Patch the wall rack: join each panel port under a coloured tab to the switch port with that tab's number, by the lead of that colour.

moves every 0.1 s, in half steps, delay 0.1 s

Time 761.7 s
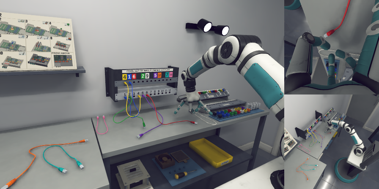C516 R588596477523597497550491586022t500481633i612463630m511515633r489515633l391465633e587499385

hold
hold
Ri495502504l502500501
R502498499i484505512l515505511
Ri484505511l517506513
Ri488504508l518506512
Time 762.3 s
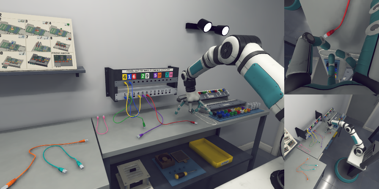C516 R588596477523597496551491586022t500481632i608465633m511515633r489516633l391465632e587499385

Rl519506510
Rl520506509
Rl520506507
Rl520507506
Rl521507504
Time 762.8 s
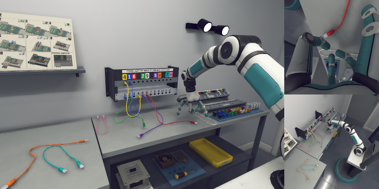C516 R588596477523597496551491586022t500481632i596469641m511515633r489516633l423475650e587499385

Rl521507503
Rl521507501
Rl521507500
Ri493502504l520507498
Ri487504506l520506497
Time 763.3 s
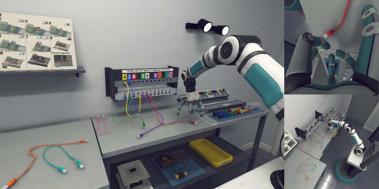C516 R588596477523597496551491586022t500481632i596469641m511515633r489516633l454485653e587499385

Ri480507508l520506495
Ri480507507l519506494
Ri480507505l519506493
Ri480507504l518506491
Ri479507502l517506490
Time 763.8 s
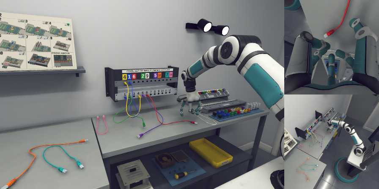C516 R588596477523597496551491586022t500481633i569478651m511515633r489516633l483494646e587499385

Ri479507501l516505489
Ri480506499l515505488
Ri480506498l514505487
Ri480506496l513504486
Ri481506495l512504485
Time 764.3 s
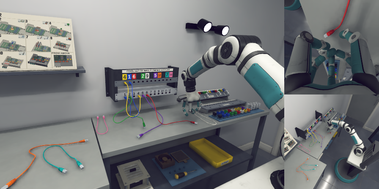C516 R588596477523597496551491586022t500481632i539487651m511515633r489516633l506502629e587499385

Ri481506494l511504485
Ri482506492l510503485
Ri483506491l506502487
Ri483506490l503501490
Ri484505489l501501492
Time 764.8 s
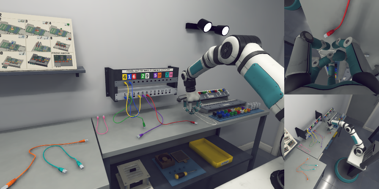C516 R588596477523597496551491586022t500481632i514495642m511515633r489516633l520506609e587499385

Ri485505488l500500493
Ri486504487l500500493
Ri487504486l500500493
Ri488504485l499500494
Ri489504485
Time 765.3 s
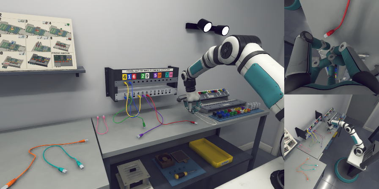C516 R588596477523597496551491586022t500481632i492502625m511515633r489516633l521507597e587499385

Ri492503486
R501500497
R493514490505498497500
R483532482511496495500
R482540481513496494500
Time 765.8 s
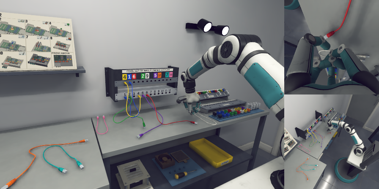C516 R587598477524597497550490586022t500481632i486505615m511515633r489516633l520507590e587499384

R487538485510498493500
R498534489
R505530497
R510524500503500501500
R507518500
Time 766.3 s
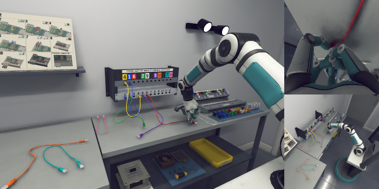C516 R585609474527596505548482586022t500481632i486505615m511515633r489516633l520507590e584498383

R503510498
R501510497
R502508499
R502508499
hold
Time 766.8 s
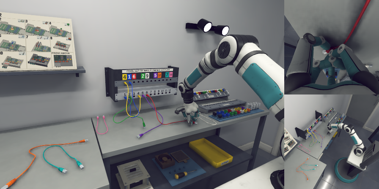C516 R586612474527596505548481586022t500481632i486505615m511515633r489516633l520507590e584499384

R502500499
R505498504
R508498509
R509498513
R508498512
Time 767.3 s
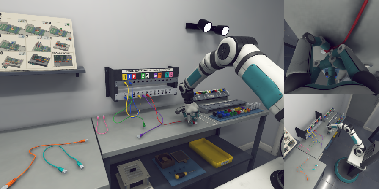C516 R587612475527596506548481586022t500481632i486505615m511515633r489516633l520507590e585500385

R507498507
hold
hold
hold
hold
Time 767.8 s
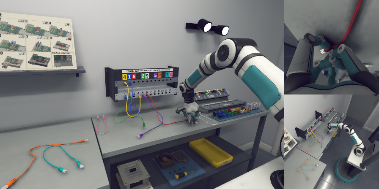C516 R588612477527596505548481586022t500481633i486505615m511515633r489516633l520507590e585502386

Rt500511504m495493501r505493501
Rt500517500
Rt500522490m495493501r505493501
Rt500524481m494492497r506492498
Rt500524480m493491495r504490497
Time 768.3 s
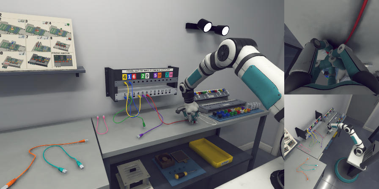C516 R588612477527596506548481586008t500494634i486505615m507510636r492516638l520507590e585502386

Rt500522478i495501492m493490494r504489495
Rt500522478r506489493
Rt500522479r507488492
Rt500521479
Rt500522477
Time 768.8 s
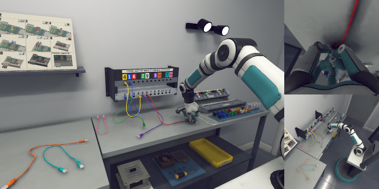C516 R588612477527596506548481586005t500503633i486506615m506512638r493512638l520508590e585502386

hold
hold
hold
R501496497t500518481m495489492r506489492
R501494497t500518483
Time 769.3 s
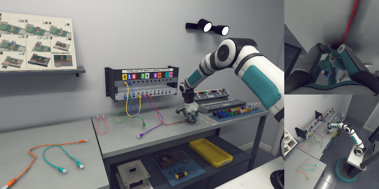C516 R588612477527596506548481586007t500505634i486506615m506513639r493513639l520508589e585502386

R502492499t500518483
R502490499t500518484m495489493r506489492
R499486498t500517484
R496484498
R493480497t500516483r505489492
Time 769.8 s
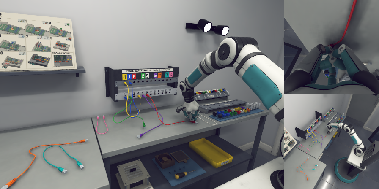C516 R588610477527596505548481586010t500507635i486506615m507515639r492514640l520508589e585501385

R493480497m495488492
R495480496t500516482
R495480496
R496486498t500515485
hold
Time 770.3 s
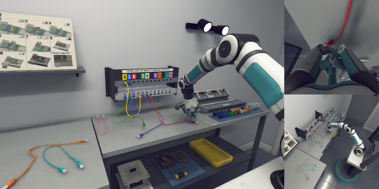C516 R586606477527596506548481586010t500507635i486506615m507515639r492514640l520508589e585498384

hold
R502498499
hold
Rt500515484
Rt500516483
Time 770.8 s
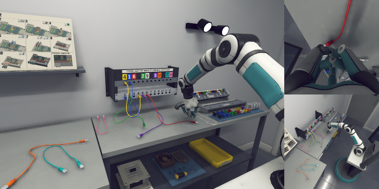C516 R586605477527596505548481586010t500507635i486506615m507515639r492515640l520508589e585498384

Rt500516482m495488492
R503492505497498502500t500497494i525490527m496490494r505490494l477491543
R512478521488494508500t500485498i585471537m499493493r502493493l418472563
R519468535483492514500t500483498i619461517m501497493r500497493l369457537
R521464541480492516500t500490493i613467505m503504496r497504495l376459515
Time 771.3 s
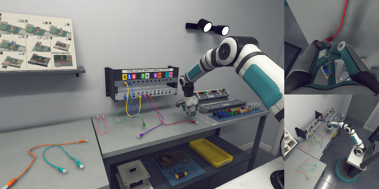C516 R587602480524597501546488588012t500484644i496492634m507512638r493509636l504503627e586500385

R515468533483492514500t500497492i591477481m504504497r497505497
R508482516491496508500t500494498
Ri512497490r498503500l489496491
Rt500499499i508498493
Rt500500499
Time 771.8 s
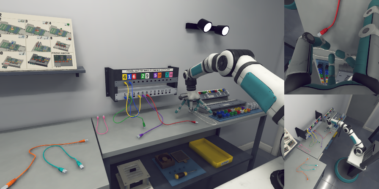C516 R589598485516598492543500590021t500481634i606465635m511515633r489515633l390464632e589510392

hold
hold
Ri504499496
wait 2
Ri506498494l497499497
Ri495501504l508503507
Rl514504511
Rl517506513
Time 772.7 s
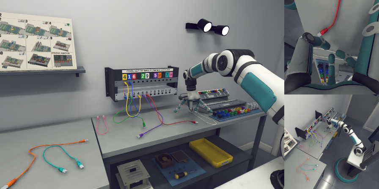C516 R589598485516598492543500590022t500481633i611464631m511515633r489515632l387463629e589510392

Rl518506512
Rl519506510
Rl520506509
Rl520506508
Rl520507506
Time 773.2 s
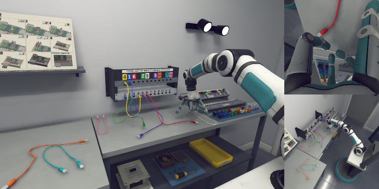C516 R589598485516598492543500590022t500481633i602466638m511515633r489515632l415472647e589510392

Rl521507504
Rl521507503
Rl521507501
Ri505499496l521507500
Ri498501501l521507498
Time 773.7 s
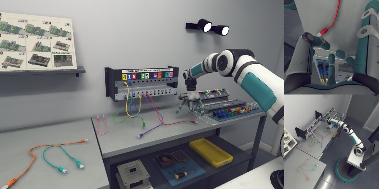C516 R589598485516598492543500590022t500481633i602466638m511515633r489515632l442481654e589510392

Ri494502504l520506497
Ri481506511l520506495
Ri481506510l519506494
Ri480506509l519506493
Ri480507507l518506491
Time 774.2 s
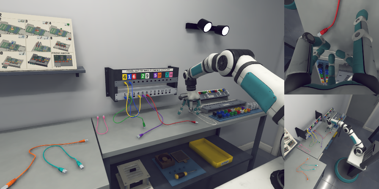C516 R589598485516598492543500590022t500481633i589471647m511515633r489515632l472491650e589510392

Ri479507505l517506490
Ri479507504l517506489
Ri479507503l516505488
Ri479507501l515505487
Ri479507499l514504486
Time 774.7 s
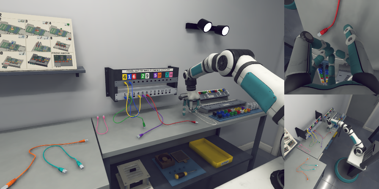C516 R589598485516598492543500590022t500481633i555482657m511515633r489515632l501500635e589510392

Ri479507498l513504485
Ri479507496l511504485
Ri479507495l507503487
Ri480506493l504502490
Ri480506492l502501492
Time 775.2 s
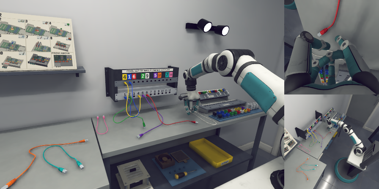C516 R589598485516598492543500590022t500481633i523493654m511516633r489515632l519506614e589510392

Ri481506490l501500493
Ri483506490l501500493
Ri488504491l500500493
Ri491503493l500500493
Ri494502494l499500494
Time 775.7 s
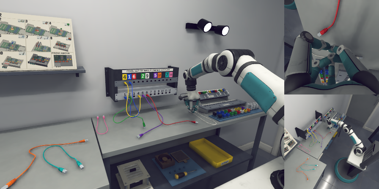C516 R589598485516598492543500590022t500481632i497501641m511516633r489515632l521507603e589510392

Ri495502494l499500494
Ri496501494l499500495
Ri496501494
Ri496502494
Ri496502494
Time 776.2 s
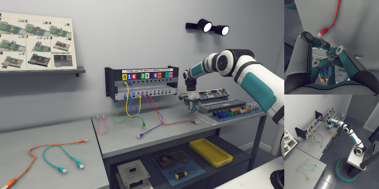C516 R589598485516598492543500590022t500481633i489502633m511516633r489516633l520507594e589510392

Ri497502494
Ri497502494
R498508487502500499500i497502494
R493522471502500496500i497502493
R487528463503500493500i497502493
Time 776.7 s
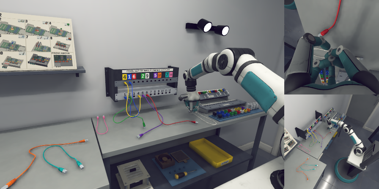C516 R589599485516598493543500590023t500481632i486504626m511516633r489516633l520507593e589509391

R487530463504500492500i497502493
R491530470i497501492
R500528478i497501492
R505526487502502499500i497501492
R508524494i496501491
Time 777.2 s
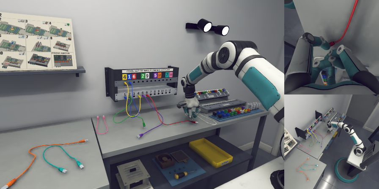C516 R587608476521598495543496590022t500481633i485505619m511516633r489516633l520507591e587503388

R505518497500500500500i496501491
R503514498i496501490
R502510499i496501490
R502508499
R502506499
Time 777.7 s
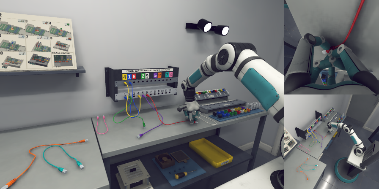C516 R588612476521598495544495590022t500481633i485505615m511516633r489516633l521507590e587505388

R502506499
Rl499499504
R503500501
R505498504
R506498508
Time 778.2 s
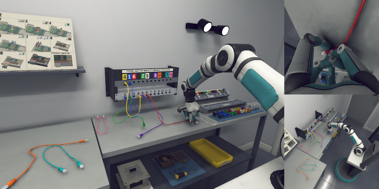C516 R588614476521598495544495590022t500481632i485504614m511516633r489516633l521507589e587506389

R504498507
hold
hold
hold
hold
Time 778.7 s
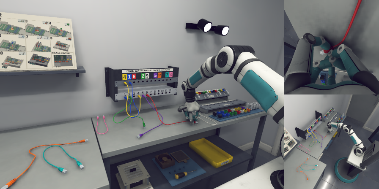C516 R589614478521598495544495590022t500481632i485504614m511516633r489516633l521507589e587507390

Rt500502503m497496501r503496501
Rt500510507m495493501r505493501
Rt500516500m495493501r505493501
Rt500522490m495492499r505492500
Rt500524480m494491496r505492498
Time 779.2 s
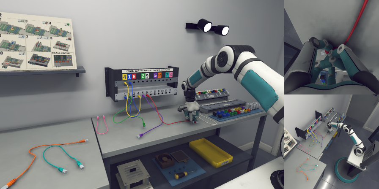C516 R589613478521598495544495590008t500492637i485504614m507510635r492513636l521507589e587507390

Rt500524480m494490495r505490497
Rt500524480m494489494r503487495
hold
R502502499r503485493
Rt500522478r503484492
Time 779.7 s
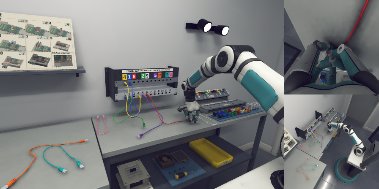C516 R589613478521598495544495590006t500496638i485504614m506511637r494516639l521507589e587507390

hold
hold
R503500498t500517485
R503498498r503486493
R502492499t500517484
